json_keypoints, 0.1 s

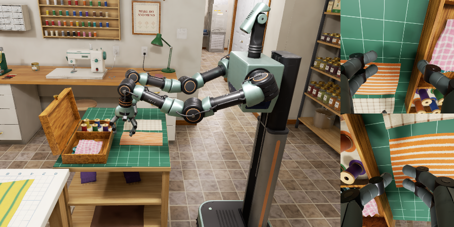R 693 -46 964, 14 12 -98, -99 7 -13, 15, tips 0 -17 146, 12 16 146, -12 15 147. L 690 140 977, 11 -9 -99, 99 7 10, 59, tips 0 39 145, 12 -37 147, -12 -38 146. Base. Camera 531 1309 1582, -5 -92 -40, -100 4 3
{"right": {"points": [676.5, -61.1, 1082.3, 710.2, -47.6, 966.7, 675.5, -44.9, 962.2], "thumb": [0.0, -16.6, 145.5], "index": [11.5, 15.9, 146.4], "middle": [-11.5, 15.4, 146.5]}, "left": {"points": [677.1, 150.6, 1095.5, 729.7, 142.4, 980.8, 650.9, 136.6, 972.6], "thumb": [0.0, 39.1, 145.2], "index": [11.5, -37.5, 146.6], "middle": [-11.5, -37.5, 146.5]}, "base": [0.0, 0.0, 0.000]}

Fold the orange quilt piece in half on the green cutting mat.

{"right": {"points": [677.1, -62.3, 1082.0, 711.0, -48.7, 966.3, 675.7, -46.0, 961.7], "thumb": [0.0, -16.9, 145.6], "index": [11.5, 16.2, 146.5], "middle": [-11.5, 15.7, 146.6]}, "left": {"points": [677.4, 149.8, 1095.1, 730.3, 141.8, 980.4, 650.9, 135.9, 972.2], "thumb": [0.0, 39.3, 145.2], "index": [11.5, -37.3, 146.6], "middle": [-11.5, -37.4, 146.4]}, "base": [-36.7, -2.1, -0.006]}
